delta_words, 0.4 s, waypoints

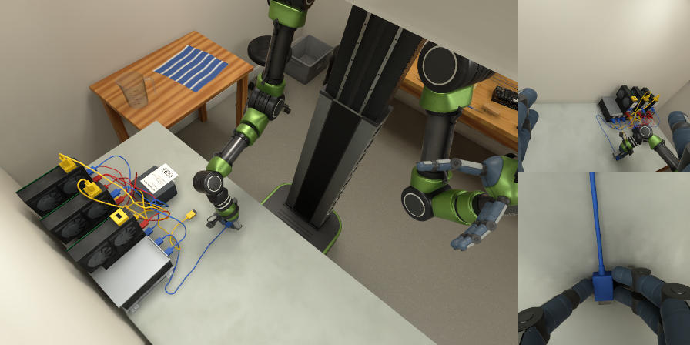R -31 1057 479, 5 100 6, -78 0 63, 18, tips 0 -19 146, 12 17 146, -12 16 147. L 365 468 262, -91 29 -29, -38 -34 86, 126, tips 0 75 145, 12 -74 147, -12 -74 147. Base. Camera 1934, 6 83 55, 100 -7 0

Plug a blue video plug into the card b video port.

R right 2 down 1 tipaway 0 close 18t500534479i500474487m500471485 L near 1 B500500500
